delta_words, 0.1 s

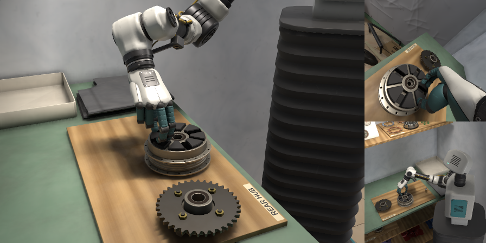R -50 380 727, 0 100 -1, 44 -1 -90, 35, tips 15 20 124, 24 71 125, 6 70 124, -10 41 60, -21 40 55. Base. Camera 471, 0 44 90, 100 0 0

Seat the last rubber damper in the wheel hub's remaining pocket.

R left 3 up 10 away 5 ccw 1 open 1t500500501i500502500m500504501r500498503l500498503 B500500500
